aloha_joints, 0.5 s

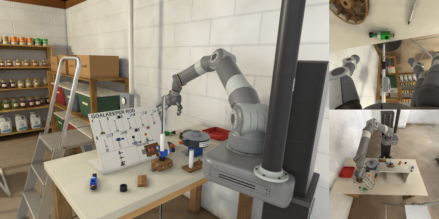R joints 49 55 29 65 -40 45 -94, 758 -442 165, 43 -19 -88, 45 89 2, 137, tips 0 -82 176, 30 124 157, 0 79 178, -30 125 157. Torso joints 711. Base. Camera -194 818 546, 60 -77 -22, -78 -62 2
[0.857, 0.954, 0.508, 1.128, -0.700, 0.790, -1.637, 0.90, 0.000, -0.082, 0.176, 0.030, 0.124, 0.157, 0.000, 0.079, 0.178, -0.030, 0.125, 0.157, 0.711, 0.000, 0.000, 0.000]

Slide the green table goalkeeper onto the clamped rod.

[0.870, 0.975, 0.481, 1.211, -0.696, 0.669, -1.569, 0.90, 0.000, -0.082, 0.176, 0.030, 0.124, 0.157, 0.000, 0.079, 0.178, -0.030, 0.125, 0.157, 0.711, 0.000, 0.000, 0.000]
